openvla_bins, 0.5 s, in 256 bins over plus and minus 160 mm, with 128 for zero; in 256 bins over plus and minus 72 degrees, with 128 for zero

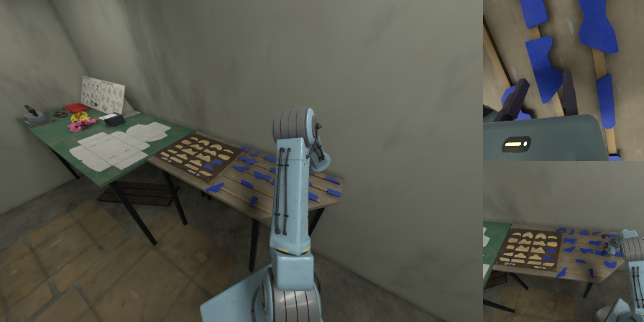R 238 93 826, -41 51 76, 58 -50 65, 57. Head -26 38. Camera 620, 0 -79 -62

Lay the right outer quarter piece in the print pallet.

128 136 133 128 128 128 204 128 128
